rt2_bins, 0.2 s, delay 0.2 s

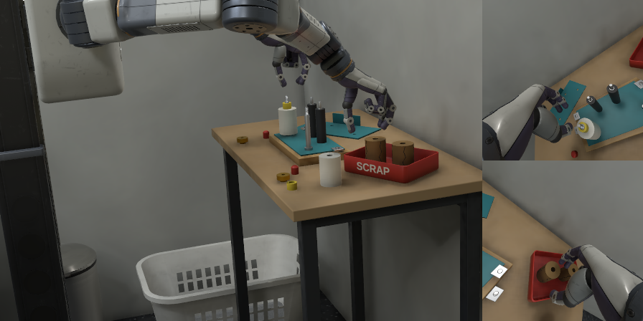R 638 -199 106, 1 0 -100, 100 0 1, 56, tips 15 11 124, 24 82 126, 6 82 125, -10 40 63, -21 39 57. L 566 117 162, 1 -1 -100, -100 -9 -1, 30, tips 15 -24 124, 24 -69 126, 6 -69 125, -10 -40 65, -21 -39 57. Base. Camera -4 -1795 540, 21 94 -28, 97 -24 -8

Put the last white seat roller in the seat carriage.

0 101 115 123 128 128 128 106 128 128 128 128 128 128 128 128 128 128 128 129 128 128 128 159 144 113 128 129 148 176 128 128 128 128 128 128 128 128 128 128 128 128 128 128 128 128 128 128
